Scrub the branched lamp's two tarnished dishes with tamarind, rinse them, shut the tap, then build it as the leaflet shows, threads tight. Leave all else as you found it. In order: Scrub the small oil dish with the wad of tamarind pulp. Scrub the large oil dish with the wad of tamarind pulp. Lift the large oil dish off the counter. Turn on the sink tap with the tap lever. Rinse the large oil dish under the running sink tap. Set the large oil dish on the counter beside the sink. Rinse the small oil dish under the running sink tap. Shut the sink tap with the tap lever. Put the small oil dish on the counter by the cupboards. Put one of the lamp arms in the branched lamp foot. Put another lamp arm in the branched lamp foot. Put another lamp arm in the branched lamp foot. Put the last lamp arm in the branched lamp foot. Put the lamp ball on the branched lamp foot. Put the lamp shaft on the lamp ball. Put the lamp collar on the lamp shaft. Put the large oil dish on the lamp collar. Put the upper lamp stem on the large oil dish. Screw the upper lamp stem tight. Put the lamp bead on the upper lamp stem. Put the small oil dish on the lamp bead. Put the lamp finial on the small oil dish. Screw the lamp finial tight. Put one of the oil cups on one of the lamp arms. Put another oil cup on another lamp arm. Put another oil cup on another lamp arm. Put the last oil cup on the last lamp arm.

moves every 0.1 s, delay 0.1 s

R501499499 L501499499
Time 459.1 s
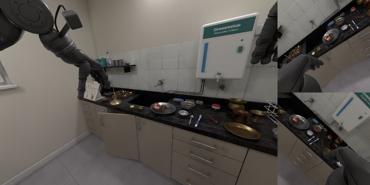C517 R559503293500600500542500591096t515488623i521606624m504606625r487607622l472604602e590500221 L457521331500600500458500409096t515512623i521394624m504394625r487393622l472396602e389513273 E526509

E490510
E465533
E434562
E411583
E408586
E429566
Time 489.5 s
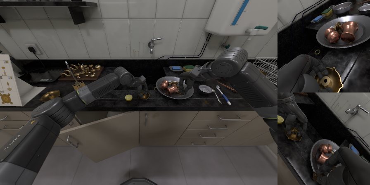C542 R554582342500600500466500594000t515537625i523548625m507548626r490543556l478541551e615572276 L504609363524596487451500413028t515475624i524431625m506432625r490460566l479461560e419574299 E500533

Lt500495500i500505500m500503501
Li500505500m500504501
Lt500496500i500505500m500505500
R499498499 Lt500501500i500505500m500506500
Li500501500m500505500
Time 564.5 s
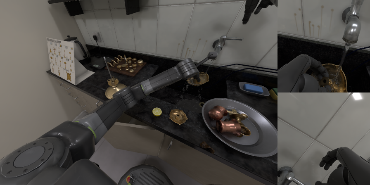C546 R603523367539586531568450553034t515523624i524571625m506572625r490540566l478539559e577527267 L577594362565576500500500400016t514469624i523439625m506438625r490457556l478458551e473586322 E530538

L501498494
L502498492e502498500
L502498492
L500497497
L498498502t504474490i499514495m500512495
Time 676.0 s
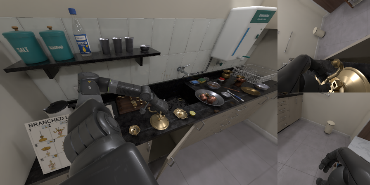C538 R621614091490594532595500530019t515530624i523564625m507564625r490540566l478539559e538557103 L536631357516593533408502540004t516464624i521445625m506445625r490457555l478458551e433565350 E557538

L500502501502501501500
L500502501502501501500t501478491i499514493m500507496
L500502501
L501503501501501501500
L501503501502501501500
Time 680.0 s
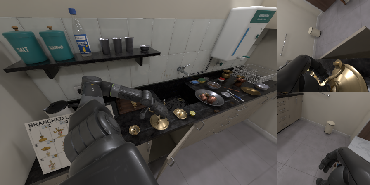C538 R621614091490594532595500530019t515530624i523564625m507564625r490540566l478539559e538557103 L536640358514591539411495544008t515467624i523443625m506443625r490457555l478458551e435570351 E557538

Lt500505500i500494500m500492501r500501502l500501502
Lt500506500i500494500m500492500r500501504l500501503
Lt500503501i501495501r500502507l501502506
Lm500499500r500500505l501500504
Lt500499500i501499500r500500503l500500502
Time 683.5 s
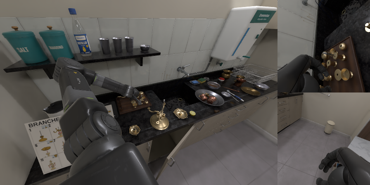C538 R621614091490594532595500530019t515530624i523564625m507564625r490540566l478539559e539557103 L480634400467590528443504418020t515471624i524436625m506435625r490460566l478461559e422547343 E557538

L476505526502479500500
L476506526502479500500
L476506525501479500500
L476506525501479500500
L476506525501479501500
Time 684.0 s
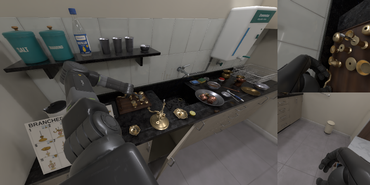C538 R621614091490594532595500530019t515530624i523564625m507564625r490540566l478539559e539557103 L468637412459590517475507403020t515471624i524436625m506435625r490460566l478461559e425552345 E557538

L476507525502479501500
L477507524502479501500
L477507524502479501500
L477507525501479501500
L476507525501480501500
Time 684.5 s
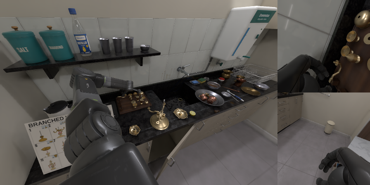C538 R621614091490594532595500530019t515530624i523564625m507564625r490540566l478539559e539557103 L456641423455589503511509401020t515471624i524436625m506435625r490460566l478461559e431561349 E557538

L477507524501480501500
L480506520502483501500
L486504515501487501500
L492502509501493501500
hold
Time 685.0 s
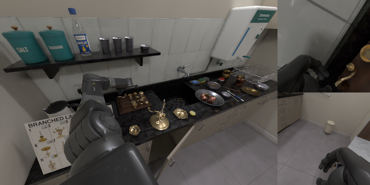C538 R621613091490594532595500530019t515530624i523564625m507564625r490540566l478539559e539557103 L447643430455589492536510407020t515471624i524436625m506435625r490460566l478461559e437569352 E557538

hold
L501499500500500500500
hold
hold
L501509501
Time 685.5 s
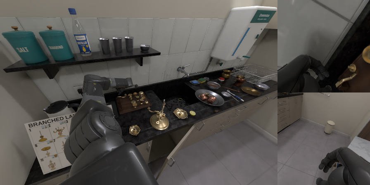C538 R621613091490594532595500530019t515530624i523564625m507564625r490540566l478539559e539557103 L446643431455589492536510407020t515471624i524436625m506435625r490460566l478461559e438569352 E557538

L501517501
L501523501
L500522501
L500522501
L500519500
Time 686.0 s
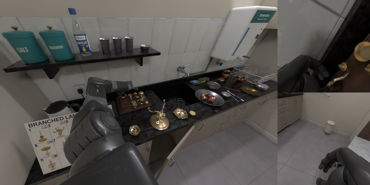C538 R621613091490594532595500530019t515530624i523564625m507564625r490540566l478539559e539557103 L446653431454589492536510407020t515471624i524436625m506435625r490460566l478461559e441575352 E557538

L501513500
Le502499500
L501500501
Lt500498500i500502500m500502500
Lt500496500i500505500m500505500
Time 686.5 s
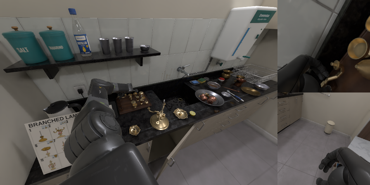C538 R621614091490594532595500530019t515530624i523564625m507564625r490540566l478539559e539557103 L446656431454589492536510407019t515471624i524436625m506436625r490460566l478461559e442576352 E557538

hold
Lt500501500i500505500m500505500
Li500505500m500505500
Li500505500m500505500
Li500505500m500501500
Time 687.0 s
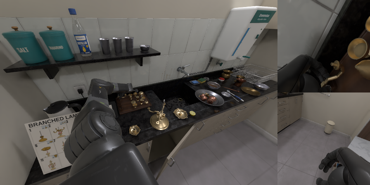C538 R621614091490594532595500530019t515530624i523564625m507564625r490540566l478539559e539557103 L446656431454589492536510407012t515470624i524444626m507442626r490460566l478461559e442576352 E557538

Li500505500m500499500
Lt501494499i499503499m500504498
Lt502485496i498506497m499508497r500500497l501499498
Lt503476492i497510495m499512494
Lt502477492i498511495m499513494r500500497l501500497
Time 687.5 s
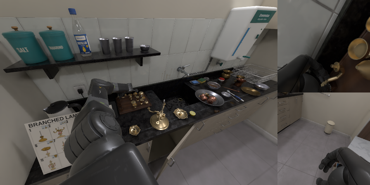C538 R621614091490594532595500530019t515530624i523564625m507564625r490540566l478539559e539557103 L446656431455589492536510407005t516465623i523447625m506443626r490460564l479461558e442576352 E557538

Li498513494m499515492r500500497l500500498
Lr500500497l500500498
L501501500500501500500r500500497l500500498
Lr500500497l501499498
hold
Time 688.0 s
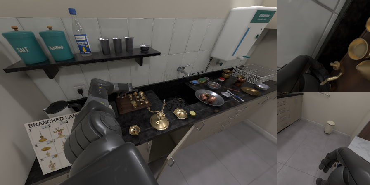C538 R621614091490594532595500530019t515530624i523564625m507564625r490540566l478539559e539557103 L446656431454589492536510407004t517464623i525447625m507443626r490460560l479460554e442576352 E557538

Lr500499497l500499498
L501498500501500499500
L500492500501500498500
L500484500501500497500r500499499l500499498
L500474500502500497500
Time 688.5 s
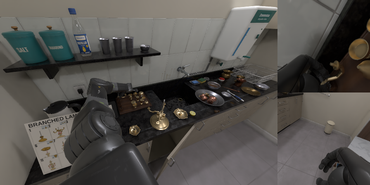C538 R621613091490594531595500530019t515530624i523564625m507564625r490540566l478539559e539557103 L446654430456590493536510407003t517464623i525448625m506445625r490459557l478459552e440574352 E557538

L505469497502501497500t501479491m499512494r499499499
L513468494501503498500
L526470488500505499500
L539474481500507500500m498511495r500498499
L548477476500508501500
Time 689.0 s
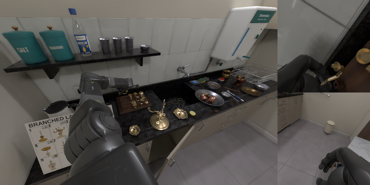C538 R621614091490594532595500530019t515530624i523564625m507564625r490540566l478539559e539557103 L455640426459591498531511405003t517465623i525448624m507445625r490458556l478458551e435565351 E557538

L551478474500508501500
L551479475500508500500
L551480475500508500500
L552482475500509500500
L553484474500509500500
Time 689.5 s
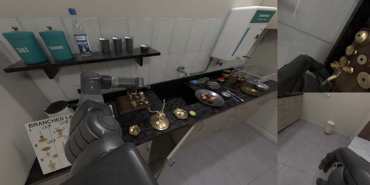C538 R621614091490594532595500530019t515530624i523564625m507564625r490540566l478539559e539557103 L479630414458591504517512402003t517465623i525448624m505446625r490457555l478458551e437566352 E557538

L554485475500508500500
L554487475500507500500e525513508
L554490476499507499500
L554492476499508499500
L555494476499507500500
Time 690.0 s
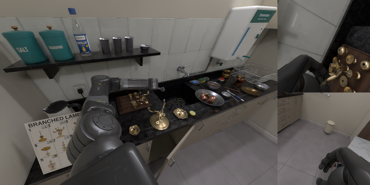C538 R621613091490594532595500530019t515530624i523564625m507564625r490540566l478539559e538557103 L506624402460591510504512401003t517465623i525448624m505446625r490457555l478458551e449573356 E557538

L555495477500507500500
L556497477499507500500t500479492i495512495
L555498477499507499500
L555498476499507499500
L554498475500507499500
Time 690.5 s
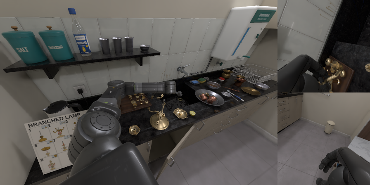C538 R621613091490594532595500530019t515530624i523564625m507564625r490540566l478539559e538557103 L532622391462591514492511401003t516465623i523448625m505446625r490457555l478458551e470581357 E557538

L550498470499509499500e540506496
L543499462499511499500
L531500453499515498500
L519502446499517498500
L506507450499516498500
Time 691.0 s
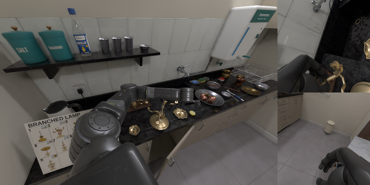C538 R621614091490594532595500530019t515530624i523564625m507564625r490540566l478539559e537557103 L551622371467592520472511405003t516465623i522448625m505446625r490457555l478458551e483585355 E557538

L496515463499513499500
L489522480499509499500t500478491m501509495
L486524496e482503501
L489518504
L494510505m499509496
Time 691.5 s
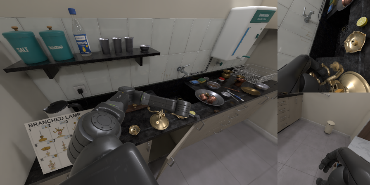C538 R621613091490594532595500530019t515530624i523564625m507564625r490540566l478539559e538556103 L547631361471593524459511409003t515465623i522448625m507446625r490457555l478458551e477588354 E557538

L499502502
hold
hold
L501502502499499502500
L501503502498499504500
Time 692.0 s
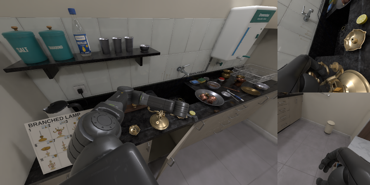C538 R621614091490594532595500530019t515530624i523564625m507564625r490540566l478539559e538557103 L547631361471593523460510409003t515465623i522448625m506445625r490457555l478458551e477588354 E557538

L502504502498499505500
L502504502498499504500
L502505503498499504500
L501504503498499504500
L501504503498500505500
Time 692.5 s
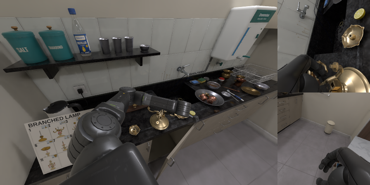C538 R621613091490594532595500530019t515530624i523564625m507564625r490540566l478539559e538556103 L547633362463591520461504408003t515465623i522448625m506445625r490457555l478458551e480589354 E557538

L501504502498500505500
hold
L501501501
hold
hold
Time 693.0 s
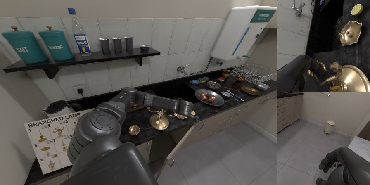C538 R621613091490594532595500530019t515530624i523564625m507564625r490540566l478539559e538556103 L548634362459590518461501408003t515465623i522448625m506445625r490457555l478458551e482589353 E557538

hold
L500502502
L500503502
L500503502
L500503501
